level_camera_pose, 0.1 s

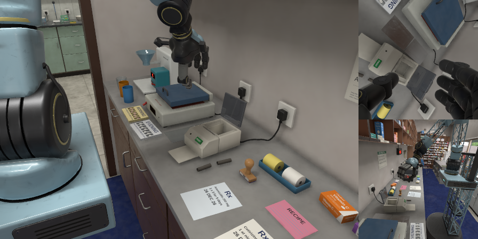R 43 292 905, 20 83 52, 34 -55 76, 66, tips 0 -46 176, 30 43 178, 0 43 178, -30 43 178. Camera 613, -1 46 89, 100 1 0
R511573476520583552534445576066t500500500i500500500m500500500r500500500

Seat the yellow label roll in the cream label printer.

R525580473521587545518451586066
